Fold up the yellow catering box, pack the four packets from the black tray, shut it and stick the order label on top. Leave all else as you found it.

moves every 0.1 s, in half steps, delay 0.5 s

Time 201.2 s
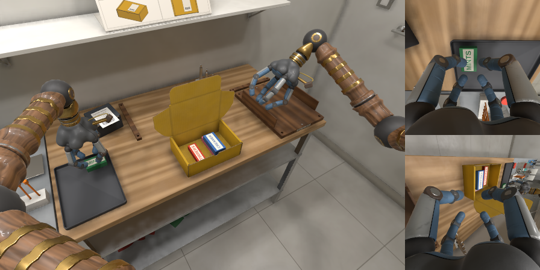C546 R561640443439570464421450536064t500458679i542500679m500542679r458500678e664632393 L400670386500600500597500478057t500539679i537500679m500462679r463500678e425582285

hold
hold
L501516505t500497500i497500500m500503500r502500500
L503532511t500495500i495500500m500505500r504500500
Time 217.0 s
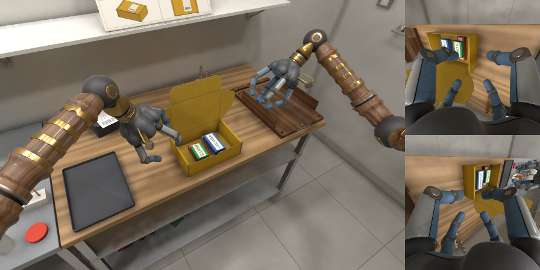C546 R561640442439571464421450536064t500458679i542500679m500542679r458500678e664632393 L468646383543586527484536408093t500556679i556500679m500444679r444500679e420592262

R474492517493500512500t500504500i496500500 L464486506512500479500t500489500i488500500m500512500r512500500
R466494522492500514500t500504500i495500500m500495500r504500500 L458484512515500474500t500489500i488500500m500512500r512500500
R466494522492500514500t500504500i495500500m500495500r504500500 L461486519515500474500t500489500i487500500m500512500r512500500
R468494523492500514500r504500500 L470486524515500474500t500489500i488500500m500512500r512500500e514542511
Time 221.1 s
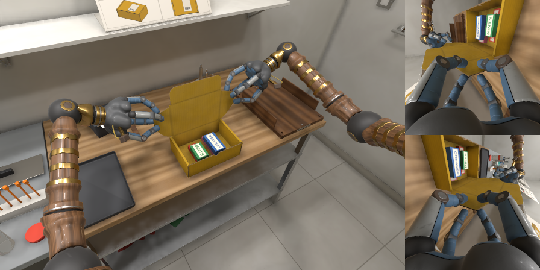C546 R532642450424545454436437544036t500472679i528500679m500527679r472500679e643632397 L462642408577546545509562422036t500527679i528500679m500471679r471500679e443633280

Rt500505500i494500500m500494500r506500500 Lt500494500i494500500m500505500r505500500
Rt500505500m500495500r505500500 Lt500494500i494500500m500505500r505500500
R501498498500502500500t500505500i495500500m500495500r505500500 Lt500494500i494500500m500505500r505500500
R502498497498504499500t500505500i494500500r506500500 L502500497500496500500t500494499i493500499m500505500r505500500
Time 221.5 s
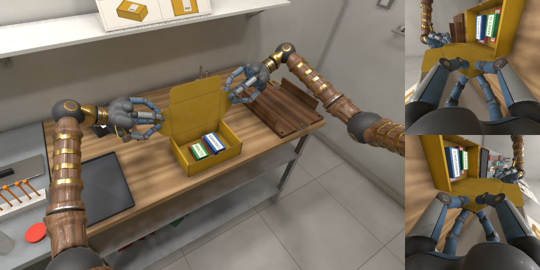C546 R532642450424545454436437544023t500478679i521500679m500520680r479500680e643632397 L462642408577546545509562422025t500521679i522500679m500476679r476500679e443633280

R504500489498512499500t500500499i499500499m500499499r506500499 L508500491498488499500t500497499i493500499m500506500r506500500
R507500481497522498500t500503498i495500497m500494497r505500497 L512498484498478496500t500500499i493500499m500500499r501500499
R508498475494530499500t500505496i491501494m500489494r509499494 L517498480496470495500t500497498i495500497m500504497r504501497e516544446
R509498473494534499500t500508496i487502493m500486493r512498492 L519498479496466495500t500493496i491500494m501508495r509501494
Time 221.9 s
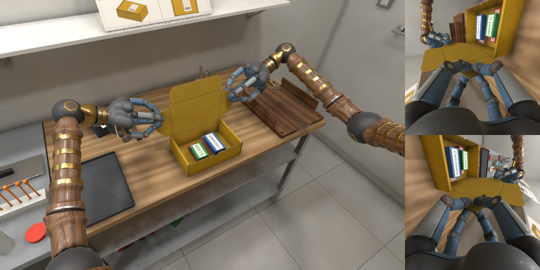C546 R532642450424545454436437544011t500484679i516500679m500515680r485500679e643633397 L462642408577546545509562422012t500513679i516500680m500482679r482500679e443633280

R507498472494534499500m500488493 L521498480496466495500t500490495i487499491m500512494r513501493
R505498473493534500500 L519498483497466493500t500490495m500512494r513501493
R500500472493534500500m500490494 L522498487497466493500
R498500473493532500500i490504494r512498492 L525498489497468493500m501510494r512503494
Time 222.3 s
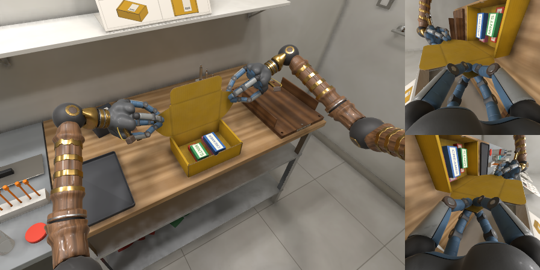C546 R533642448418546465443440556006t500487678i513499679m500512679r487501679e649641390 L464642406570546555522560423008t500512679i512501681m500484679r483499679e445640271

R494500471492532502500t500505497r512497492e503542448 L528500491497468493500e540540472
R490500471492532502500t500506496m501490494 L530502492500468493500e544540477
R490502471495530501500t500506497 L531500495500468493500m502510495
R487502471495530501500 L529500499499468495500r510503495
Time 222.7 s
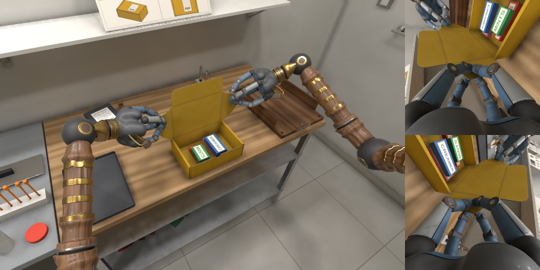C546 R534642444412545483457443570004t500488678i512498678m500511678r487501679e654653377 L466642403557545569541557429003t500510679i511501679m499487678r486498678e452652260

R485502475496532502500i491504495m502490495r512497494 L528502500500468496500
R482504475496532502500 L530502501500468496500
R482504475496532502500 L528502503500468496500
R481504477496532502500 L529504506500468496500m503511494
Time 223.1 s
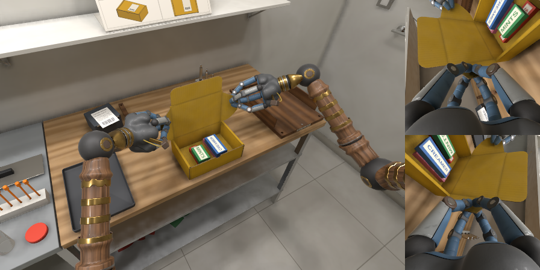C546 R534642440410544503477446581004t500488677i512499678m499511678r487501678e654662365 L471642402540544580560554441003t500510679i511500679m499487677r487498678e462661254

R477504479496532502500t500507496r512495493 L528504507499468497500m504511494
R476504481497530501500 L527504509499470497500r510504494
R476504481499530502500 L528504512501470498500
R475504480498532503500 L528504512501468498500e547514519
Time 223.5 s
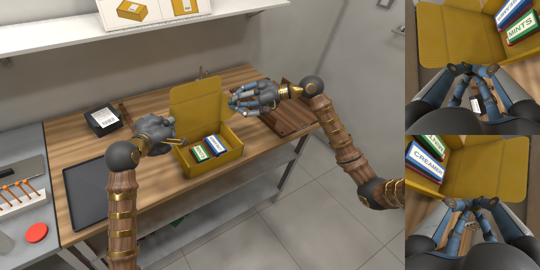C546 R532642436413543524498449586004t500488678i512499678m499512678r487501678e648671351 L475642401520543588575551458004t500510679i511500679m498487678r486498678e476669254

R475506480498532503500i490505494m504489494r513493493 L529504510501468498500m502511494r512503494e540510519
R475504483501528503500 L526504511501472498500
R482504487502516501500 L521504508500484500500
R487504490500504500500 L513504505500496500500
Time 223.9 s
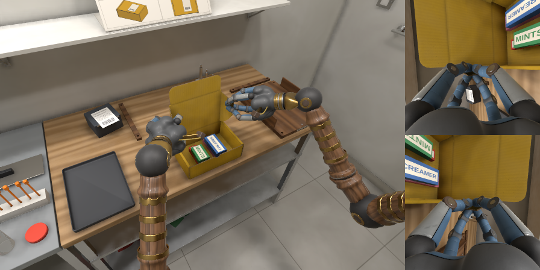C546 R530642434421543544520450584005t500488678i512499678m499512678r487502679e639676341 L478642403499542591584549478004t500510679i511500679m498487678r486497678e490675257

Rt500506496i489501493m502488493r513498493
hold
Rt500505497i491501495m501491495r510498495 Lt500491495m503511494r512504494
R496504495499490502500t500502499i497501498m501497498r503499498 L507502500501508498500t500500497i496500495m503503496r504504496
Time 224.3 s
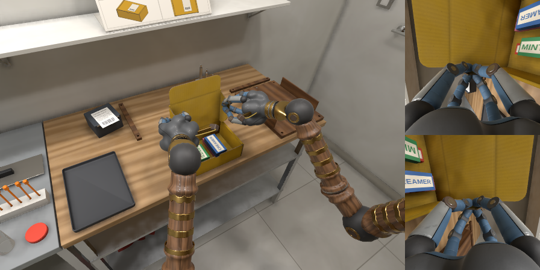C546 R527642432433541562541451577005t500488678i513499679m498512679r486502679e633679333 L481642404477542588587549500005t500510679i511500679m497486678r485496678e496677261

R499502495496486502500t500499500i501501500m500501500r499500500 L507502497501512498500t500514500i513500499m503488500r488504499
R503502495497484501500i502501500r499500500 L505502491500514500500t500525500i525500500m503480501r480504501
R509502496502482497500t500498500i502501500m501501500r498499500e519496516 L501500487498514503500t500524501i526499502m503476502r477504502
R516500496504484493500t500498500i503500500m501502500 L497500482495514504500i518499501r480503501
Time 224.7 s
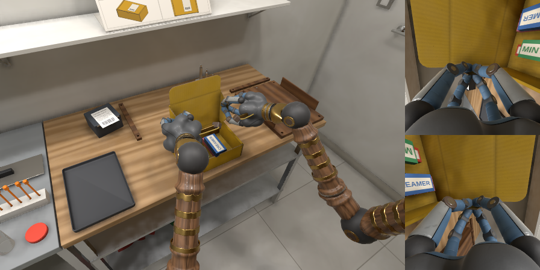C546 R526642431434541563542451576006t500487678i512498678m498512679r486502679e633679333 L481642404476541588587549500005t500510679i511500679m497486678r485496678e497677261

R521496496503484490500t500494500i506500500m501506499r495499499 L493496477493514508500m500492501r486503500
R530488497504482486500t500489500i511501500m502514499r489498499 L488488470488516512500i502500500r491502500
R541480497506484478500t500484501i515501501m503520499r482497499 L484482460485516514500
R545480492513490482500t500482501i518501501m502520501r476497499 L485482454490510520500r500501500e471490485
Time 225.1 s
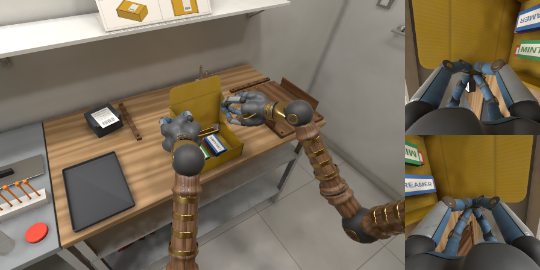C546 R527642431429541557536452580009t500486678i514499679m497515679r484503679e635679334 L482642403483541590587549495035t500528679i526500678m500474678r473498678e497677258

R547484488521496492500m501512501r480498499 L488486453502504524500r506499500
R539490489526498499500r493500501 L490490459509502524500r507499500
R532494493527496502500i504500500r502500501 L489494468513504522500r506499500
R523500504520490502500 L485500482512510514500
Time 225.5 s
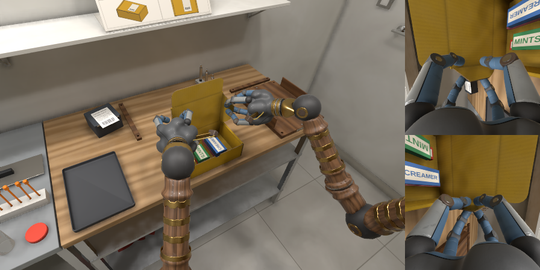C546 R534640430427547549519445581032t500475678i524500678m499526678r474501678e640676341 L480640396490547588581555480056t500538679i538500679m500462679r455501679e491675257

R517504515511482504500r504500500 L479504492509518508500
R513508522507474504500e539492532 L476508497506526506500
R512508523502468504500e558484555 L474508501503532502500
R512506523500464504500e564476568 L474506501504534498500
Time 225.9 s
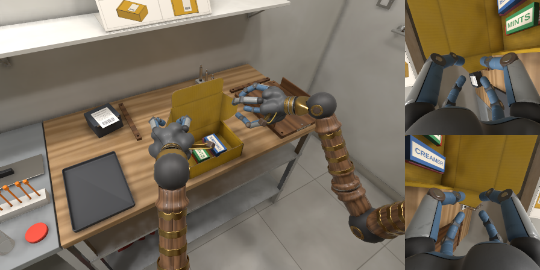C546 R542637428427541554515432572056t500462679i537500679m500538679r457500678e636680327 L477637389485542590571568480056t500538679i538500679m500462679r460500679e505680250

R507506523500464504500e564468576 L474506501504536498500
R506508525498464503500e563462582 L475508503502538497500
R506510525496462502500 L474508508500538496500
R503508525496462502500 L473508510501538494500
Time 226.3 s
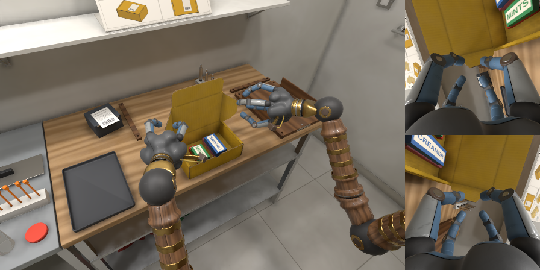C546 R545638432418535545506427568056t500462679i538500679m500538679r462500679e642679331 L473638387497535594563573474056t500538679i538500679m500462679r462500679e502680247

R501508526496462502500 L477510512501538494500
R499508525495464504500 L477508512501536494500
R498508527495464504500 L477508512501536494500
R498508527495464501500 L476508513499538495500
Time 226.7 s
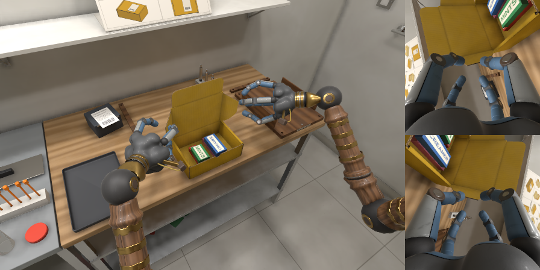C546 R546640436408533521489427568056t500462679i538500679m500538679r462500679e655671347 L468640389523533591555573459056t500538679i538500679m500462679r462500679e480672242

R497510528495464501500 L476508516499536495500
R495510527495466501500 L478508517499534495500
R492508525495470501500 L480508518499530495500e450444561
R491504523496476500500 L481506517499524495500e459448557
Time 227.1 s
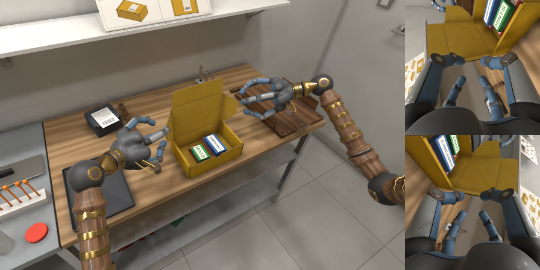C546 R545643442405531489470429564056t500462679i538500679m500538679r462500679e660660365 L463643391552531580544571444056t500538679i538500679m500462679r462500679e462661246

R491502518497482501500 L486504515499518497500
R487500511500490500500 L497500517501510498500
R477500503500496500500 L508498521500504500500
R462498489 L528498528
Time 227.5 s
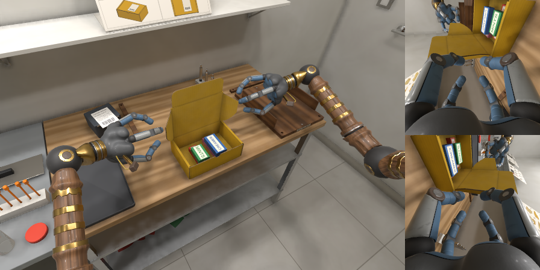C546 R544645448411528464455432557056t500462679i538500679m500538679r462500679e655647383 L459645395572529563531568434056t500538679i538500679m500462679r462500679e449649258

R448498474e480502502 L547500535
R446500465 L555500533
R454498468 L550498525
R458498468 L546498520e507502516
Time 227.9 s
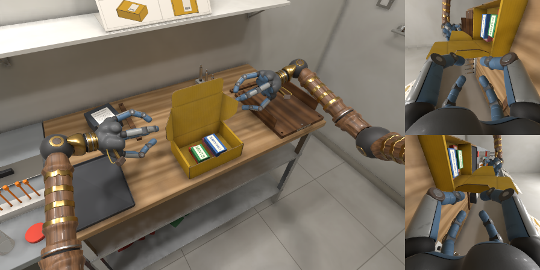C546 R542646451415527455450432554056t500462679i538500679m500538679r462500679e650640390 L457646399578527556526568431056t500538679i538500679m500462679r462500679e446643266

R461498468 L545498518
R461500468 L544498519500500500500
R461500468i504500502 L548500521i505500502
R462500470i505501502 L543500521i505499502
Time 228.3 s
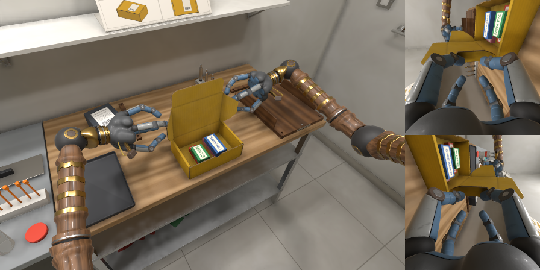C546 R531646446415527455450432554056t500462679i537500679m500538679r462500679e646642389 L467646406578528556525568431056t500538679i537500679m500462679r462500679e448644270

R464500474e487500502 L538500518i505499502
R478498482i504501501e492496505 L524498510m500501500
Ri502501501 L511498502m501501499
hold
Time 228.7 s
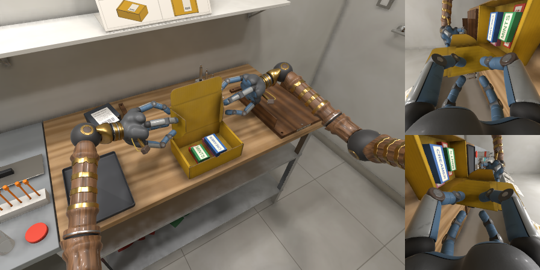C546 R523646440415527455450432554056t500462679i535499678m500538679r462500679e643645387 L476645410579528555525568431056t500538679i535501678m500462679r462500679e450645273

Li500499500
R499498497i499502500
Li500498500m501502500
R500498496 Li499498500
